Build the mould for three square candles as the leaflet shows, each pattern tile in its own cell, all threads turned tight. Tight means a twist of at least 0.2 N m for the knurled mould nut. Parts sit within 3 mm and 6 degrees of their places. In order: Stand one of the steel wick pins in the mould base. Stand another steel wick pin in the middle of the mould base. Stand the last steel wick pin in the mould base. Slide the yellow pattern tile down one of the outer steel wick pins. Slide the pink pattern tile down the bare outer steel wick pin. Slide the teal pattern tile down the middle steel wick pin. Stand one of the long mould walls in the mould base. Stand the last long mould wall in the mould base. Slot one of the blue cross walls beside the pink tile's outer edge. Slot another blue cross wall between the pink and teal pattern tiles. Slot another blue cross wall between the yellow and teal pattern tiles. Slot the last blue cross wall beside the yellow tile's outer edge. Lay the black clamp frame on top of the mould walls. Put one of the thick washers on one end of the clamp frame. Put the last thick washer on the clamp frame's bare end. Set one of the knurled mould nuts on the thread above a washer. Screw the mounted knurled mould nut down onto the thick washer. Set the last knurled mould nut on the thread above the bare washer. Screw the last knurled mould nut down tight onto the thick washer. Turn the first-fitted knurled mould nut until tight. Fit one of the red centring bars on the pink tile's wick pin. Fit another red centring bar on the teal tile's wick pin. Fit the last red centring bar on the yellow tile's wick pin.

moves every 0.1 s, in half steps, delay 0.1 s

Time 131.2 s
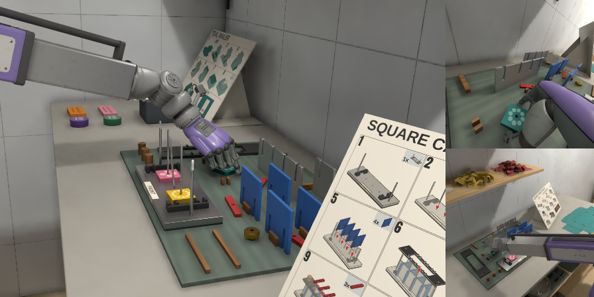C518 R507600521528591530573500432035t516510622i515584623m506536587r491532578l482532570e452549508

Ri500495500
Ri500494500
Ri500494500
Rt499504500i500495500
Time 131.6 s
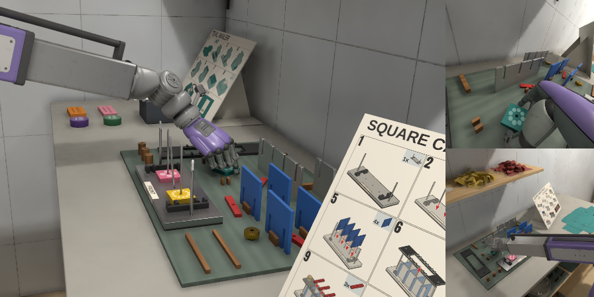C518 R507600521528591530573500432030t516511622i515577623m506536587r491532578l482532570e452549508

Rt499505500i500495500
Rt499506500
Ri500496500
Rt499506500i500496500
Rt499502500i500501500
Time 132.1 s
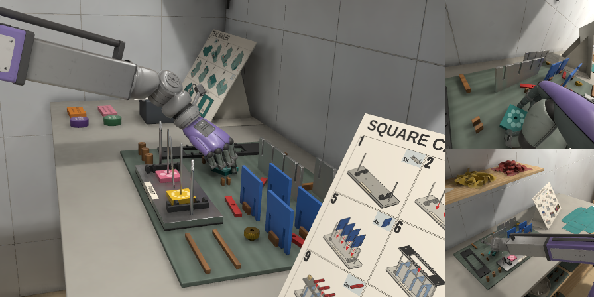C518 R507600521527591530573500432027t516512623i515572623m506536587r491532578l482532570e452549508

Rt499507499i500496500
Rt499512498i500491499m500499496r500499496l501500497
Rt499516497i501487498m500498496l502499496
Rm500498496r500499496
Rt499517497i502486498m500498496r500499496l502499496
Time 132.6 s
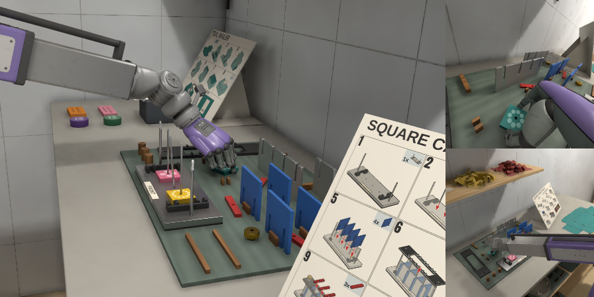C518 R507600521527591530573500432025t517513622i515570623m506535583r491531576l483531567e452549508

Rm500498496r500499496l501499496
Rm500499496r500499496l501499496
Rm501499496r500499496l501499496
Rm501499496r500499496l501500497
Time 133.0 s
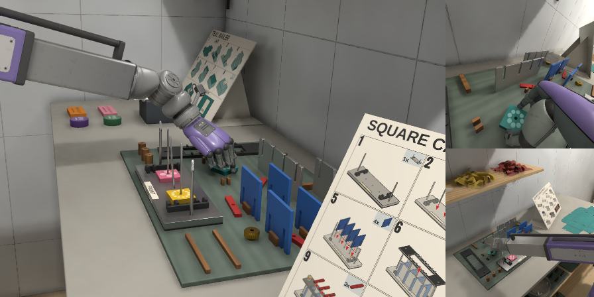C518 R507600521528591530573500432023t517513622i515570623m506533578r492530571l484530562e452549508

R503498497m500499496r500499496
R503492497m500499496r500499496l500501498
R500474498m500499496r500500496
R499452498t501512498i501490498m500500496r500500496l500501498
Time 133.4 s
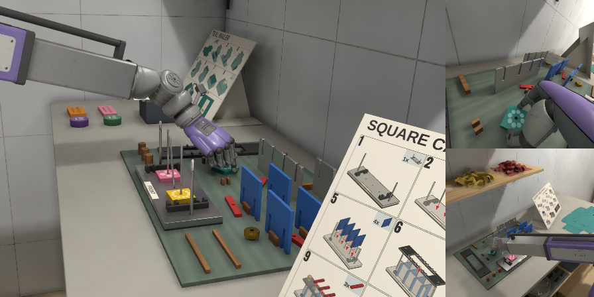C518 R508599521528591529573500432022t515514622i515571623m507532574r492529567l483531558e452547508

R499432498t501509499i500493499m500501498l500500501
R500426498m500501501r500501499l500500503
R500438498t501508499i501492499m500501503r500501500
R498456500m500500504r500501501l501500504
